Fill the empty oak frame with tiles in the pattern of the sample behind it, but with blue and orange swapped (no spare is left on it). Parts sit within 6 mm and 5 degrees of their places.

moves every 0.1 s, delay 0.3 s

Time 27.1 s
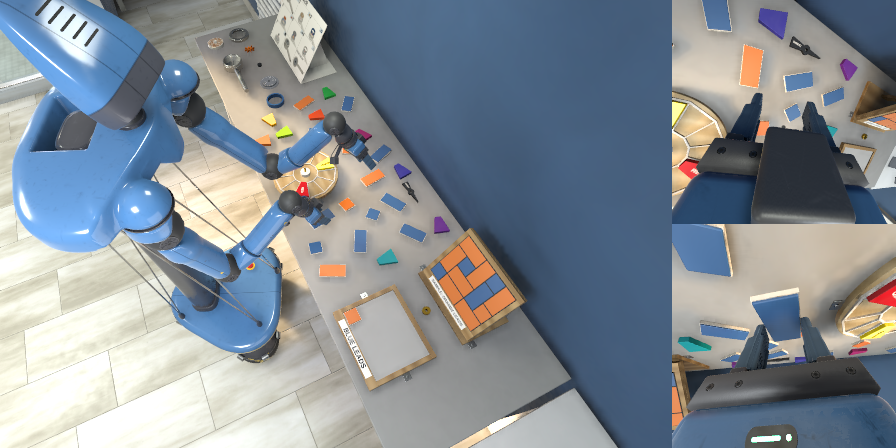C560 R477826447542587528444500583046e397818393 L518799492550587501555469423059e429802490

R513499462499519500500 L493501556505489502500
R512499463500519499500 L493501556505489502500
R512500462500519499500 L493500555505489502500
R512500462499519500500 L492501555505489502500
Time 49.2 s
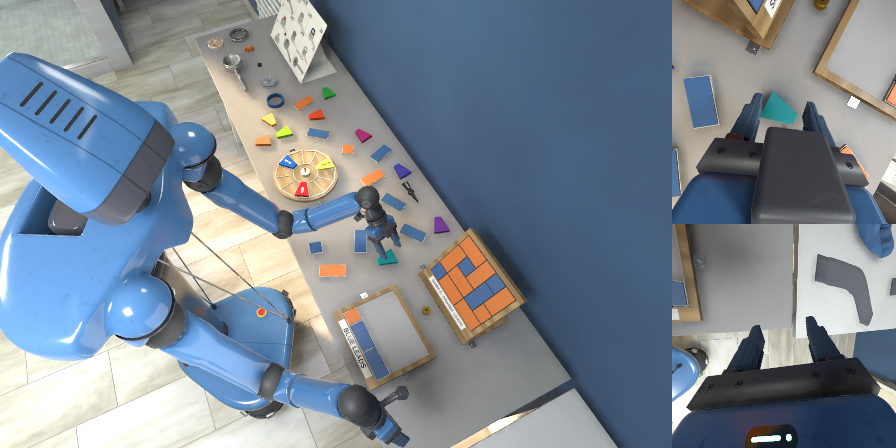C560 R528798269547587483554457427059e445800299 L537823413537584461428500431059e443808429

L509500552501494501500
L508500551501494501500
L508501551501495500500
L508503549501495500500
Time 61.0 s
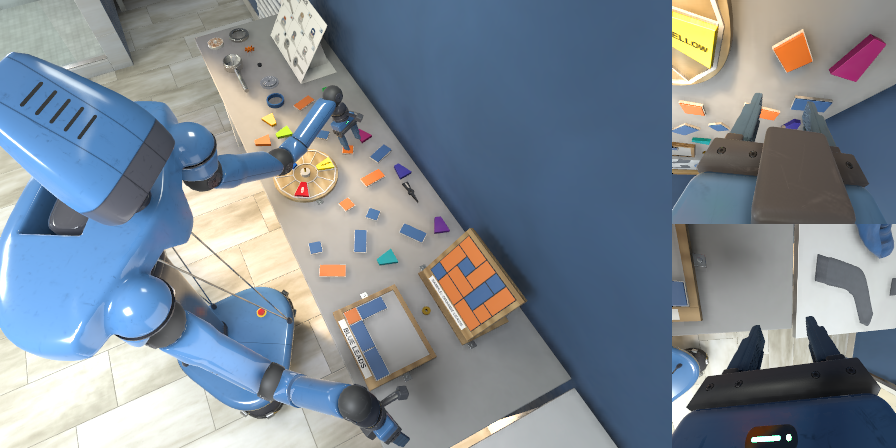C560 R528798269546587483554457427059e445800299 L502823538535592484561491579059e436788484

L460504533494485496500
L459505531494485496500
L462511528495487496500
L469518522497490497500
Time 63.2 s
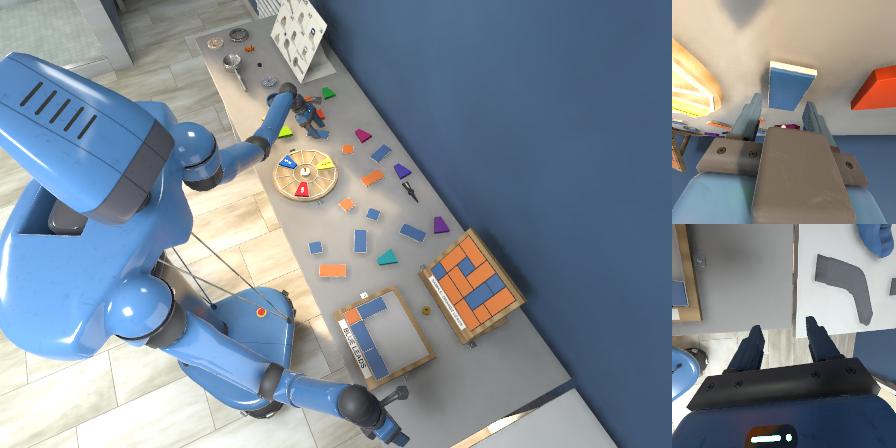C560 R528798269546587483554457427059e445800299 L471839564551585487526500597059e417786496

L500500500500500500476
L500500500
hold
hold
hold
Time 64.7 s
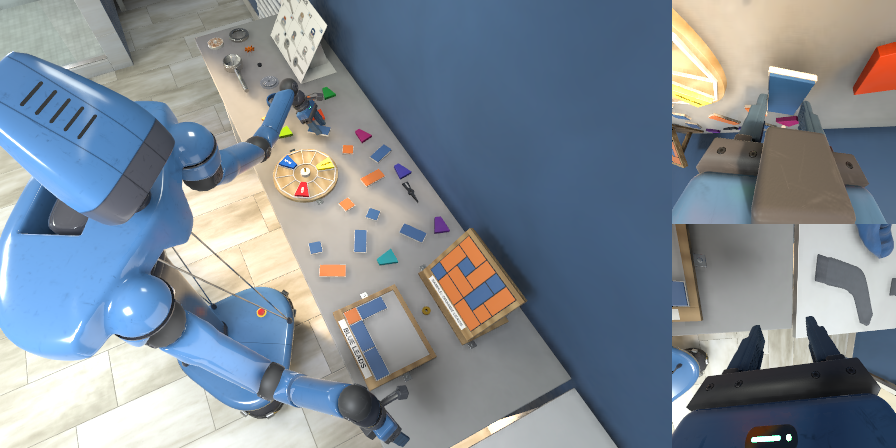C560 R528798269547587483554457427059e445800299 L475828562551585486527499596046e419786495

L544495468500506501500
L542497466500506501500
L540499464500505501500
L539499463500505500500
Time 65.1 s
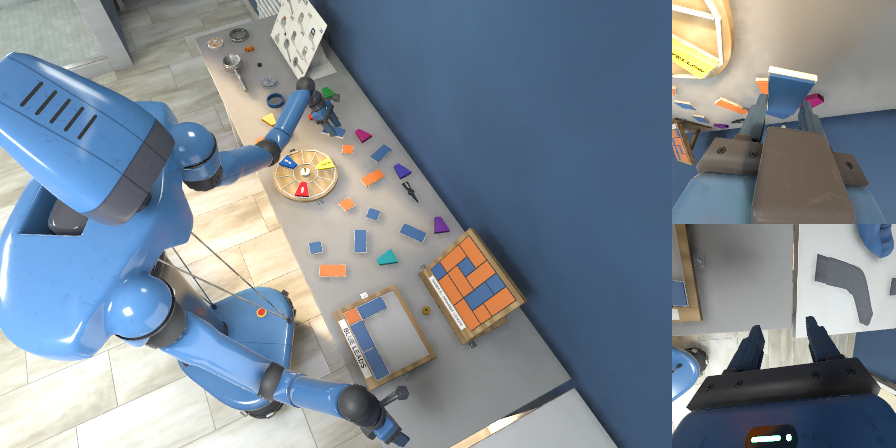C560 R528798269546587483554457427059e445800299 L491824551548586483534500594046e426787491

L538499462500506500500
L536499460500506500500
L535500458500505501500
L533500457500505501500
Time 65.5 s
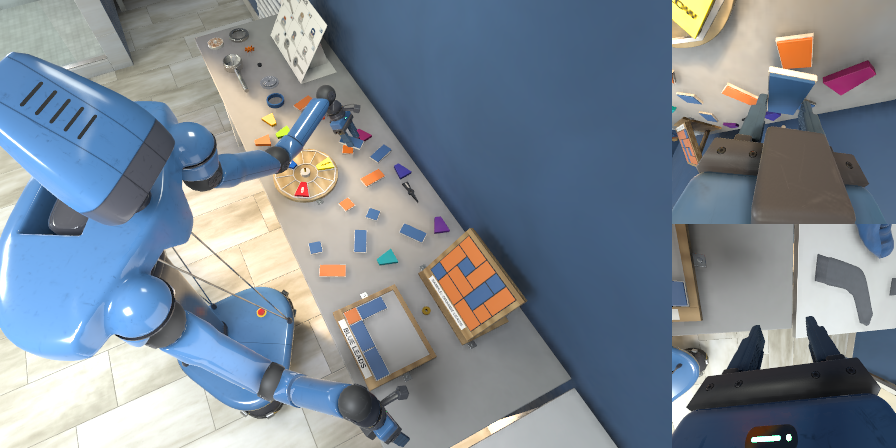C560 R528798269546587483554457427059e445800299 L509823535546587479541500591046e435788485

L531499456500505500500
L529499455500505500500
L528499453500506500500
L526499452500506500500
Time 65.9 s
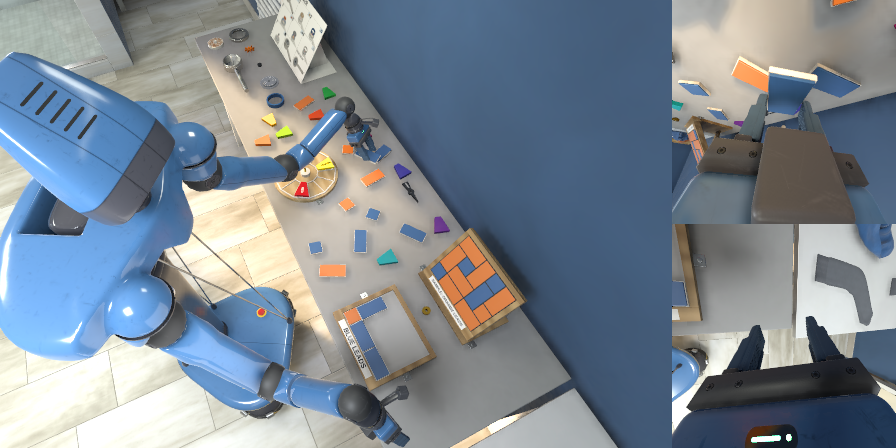C560 R528798269546587483554457427059e445800299 L524823517543587476549500587046e443789477

L523499452500505500500
L521499451500505500500
L520499449500505500500
L518499448500505499500
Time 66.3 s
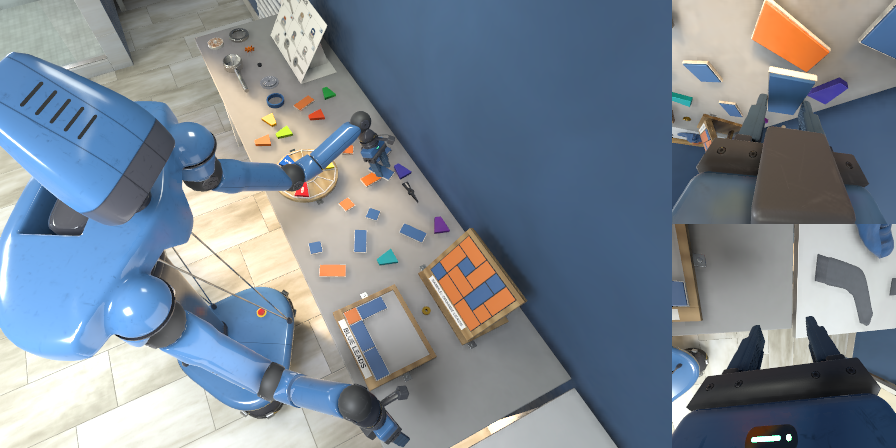C560 R528798269546587483554457427059e445800299 L538823493540588472557500582046e451792465

L516499448500506499500
L513500448500506500500
L511499447500505500500
L509499447500505500500
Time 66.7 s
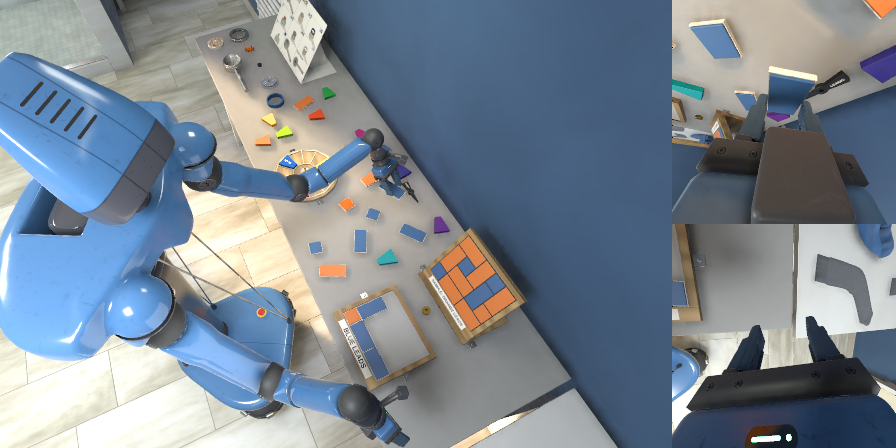C560 R528798269546587483554457427059e445800299 L545823473538587470562500578046e453793457

L507499446500505500500
L505499446500505499500
L503499446500505499500
L501499446499506500500
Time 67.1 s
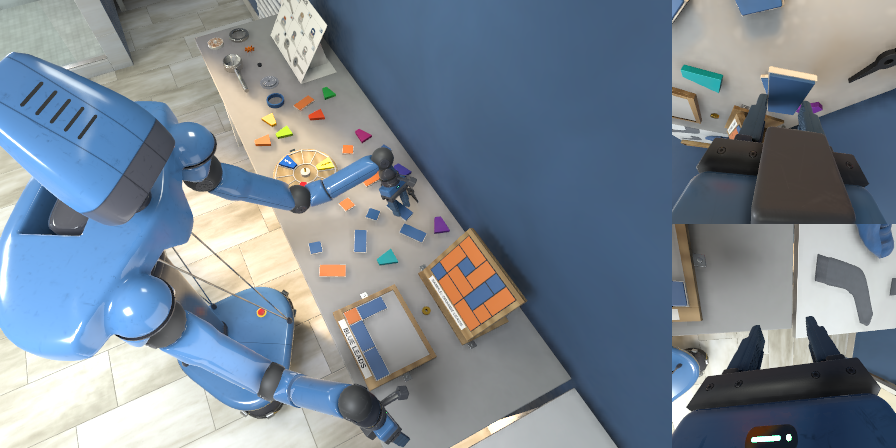C560 R528798269546587483554457427059e445800299 L550824446535588467569499572046e456796444

L498499446499506500500
L496499446500505499500
L494499445500505499500
L491499446499505500500
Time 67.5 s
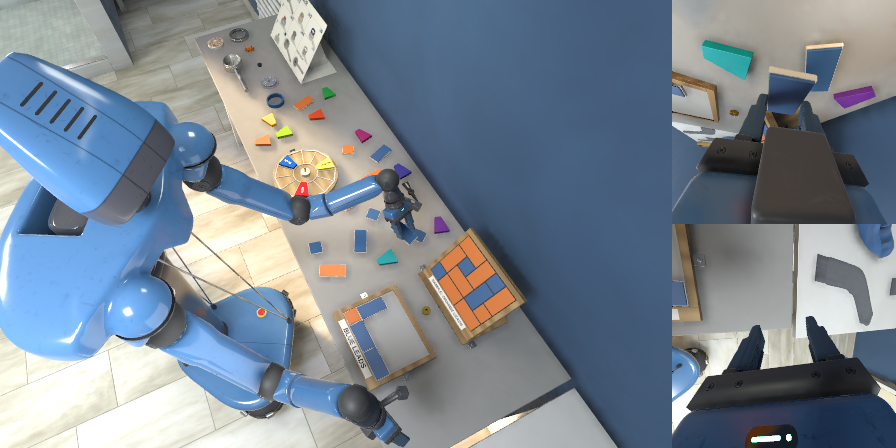C560 R528798269546587483554457427059e445800299 L551823422533587464575499566046e456797434

L489499447499505500500
L487499447499506499500
L485499447499506499500
L483499448499505500500
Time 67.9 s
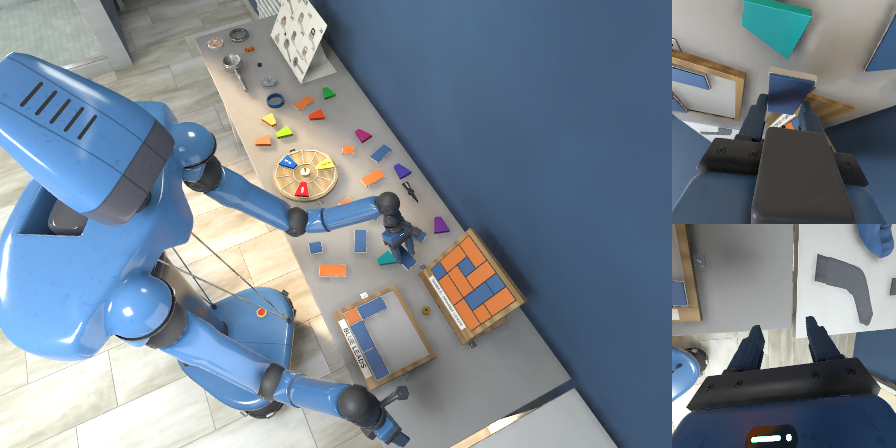C560 R528798269546587483554457427059e445800299 L548823401531587462579499561046e455799427

L481499449499505500500
L479500450499506499500
L477501450498506499500
L475501451498505500500
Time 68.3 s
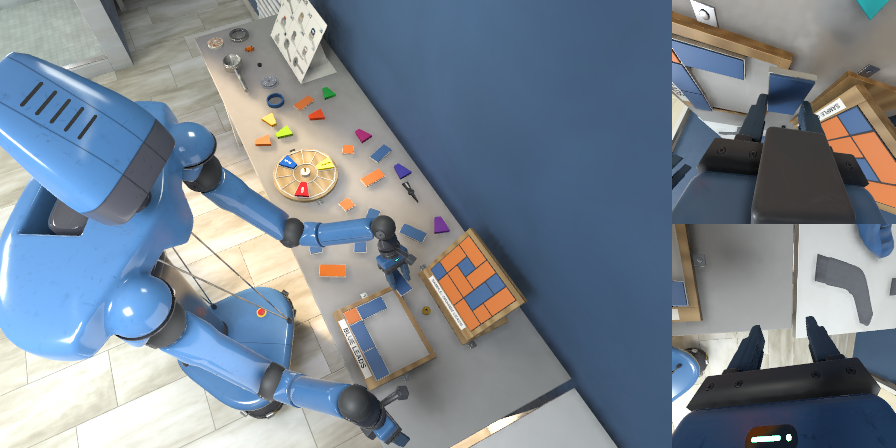C560 R528798269546587483554457427059e445800299 L541823378528587459584499554046e452801417

L473502453499505500500
L472507457499505500500
L474511463498505500500
L484515478
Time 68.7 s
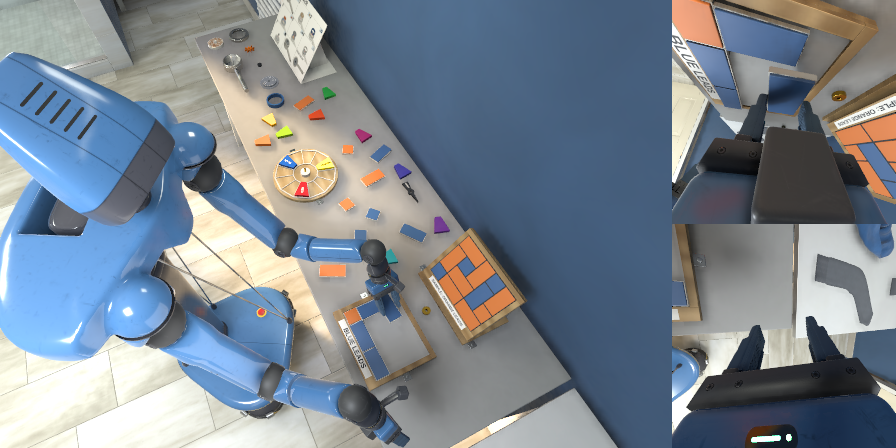C560 R528798269546587483554457427059e445800299 L529824353525585455589499546046e445804407

L495516493
L500510500
L500504502
hold
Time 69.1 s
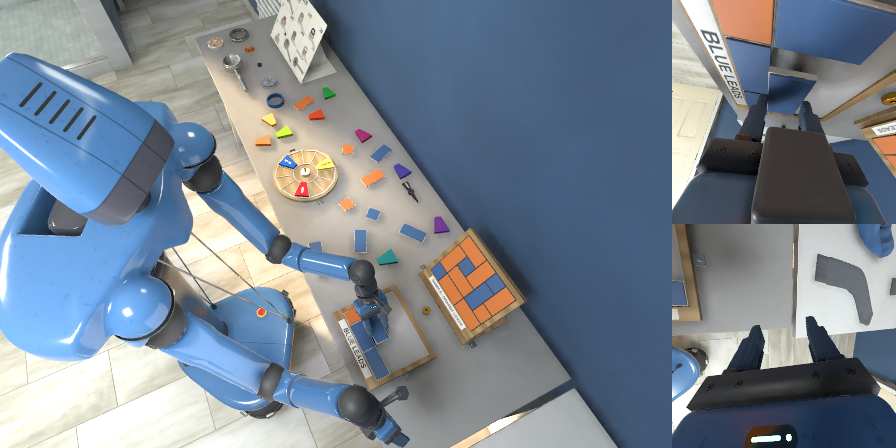C560 R528798269546587483554457427059e445800299 L522830342523585452591500543046e440806405

hold
L500499500
hold
hold
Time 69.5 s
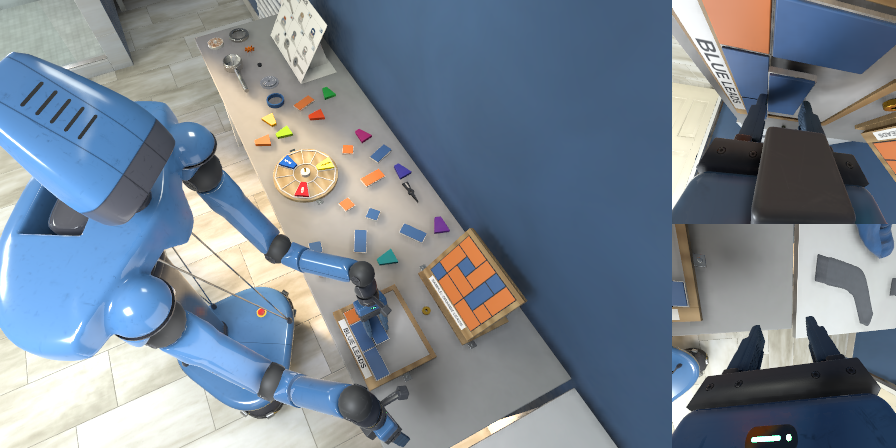C560 R528798269546587483554457427059e445800299 L522832343523585452591500543046e440806405

L500502500
L499504501
L499505501
L499505500
L500505500
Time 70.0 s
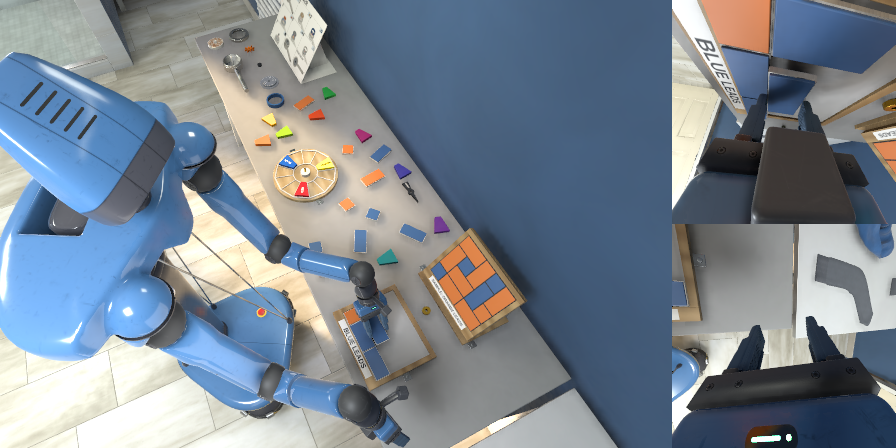C560 R528798269546587483554457427059e445800299 L522832343523585452590500543046e440806405

L500503500500500500513
hold
hold
hold
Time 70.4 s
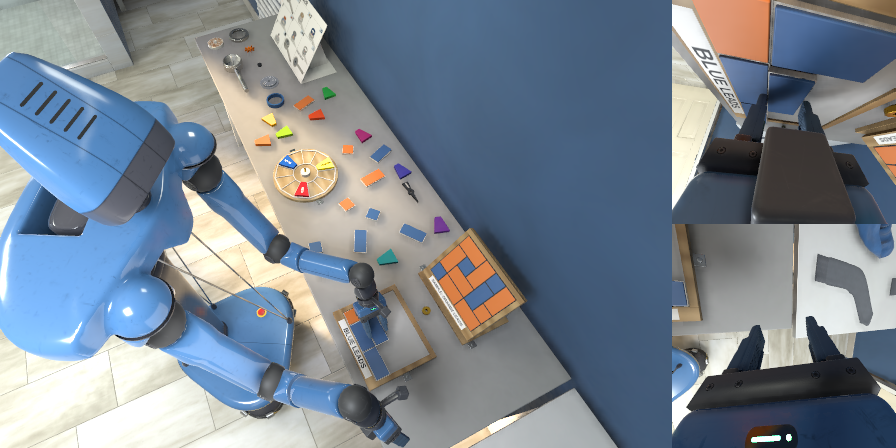C560 R528798269546587483554457427059e445800299 L522835343523585452590500543046e439807405

hold
hold
hold
hold
